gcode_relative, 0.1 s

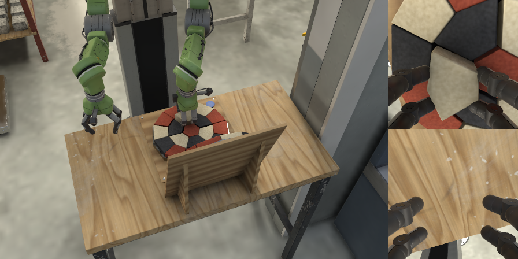R 454 -291 125, 0 0 -100, -31 -95 0, 60, tips 18 -38 147, 18 38 146, -18 38 146, -18 -37 147. L 452 2 71, -16 0 -99, 98 -11 -16, 43, tips 19 30 146, 18 -30 146, -18 -26 145, -18 24 145. Base. Camera 1379 -287 1161, -60 21 -77, 33 94 0

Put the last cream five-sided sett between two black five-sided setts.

T2 G91 G1 X-2.1 Y0.1 Z-1.1 A-0.1 B-2.2 C0.0 S28.4
